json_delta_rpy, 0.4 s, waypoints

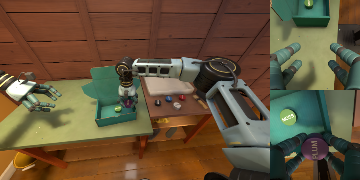R 476 -57 124, -1 -1 -100, -26 -97 1, 26, tips 19 -21 130, 19 21 131, -19 21 130, -19 -22 130. L 499 291 197, 0 -58 -82, -100 0 0, 51, tips 19 34 131, 19 -34 131, -19 -34 131, -19 34 131. Base. Head -13 40. Camera 137 -18 509, 74 -17 -65, -22 -97 0

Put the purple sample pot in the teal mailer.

{"right": {"position": {"x": 2.2, "y": 66.5, "z": -9.2}, "rotation": {"roll": 0.4, "pitch": -0.3, "yaw": 14.5}, "grip": 0.10, "thumb": {"thumb_x": -0.3, "thumb_y": 8.9, "thumb_z": -2.4}, "index": {"index_x": 0.0, "index_y": -15.1, "index_z": -5.2}, "middle": {"middle_x": 0.0, "middle_y": -14.0, "middle_z": -4.6}, "ring": {"ring_x": 0.0, "ring_y": 14.0, "ring_z": -4.5}}, "left": {"position": {"x": -0.2, "y": 0.4, "z": 0.0}, "thumb": {"thumb_x": 0.0, "thumb_y": -0.1, "thumb_z": 0.2}, "index": {"index_x": 0.0, "index_y": -0.7, "index_z": 0.2}, "middle": {"middle_x": 0.0, "middle_y": -0.7, "middle_z": 0.2}, "ring": {"ring_x": 0.0, "ring_y": -0.1, "ring_z": 0.3}}, "base": {"forward": 0.2, "left": -0.6, "turn_left": 0.0}}
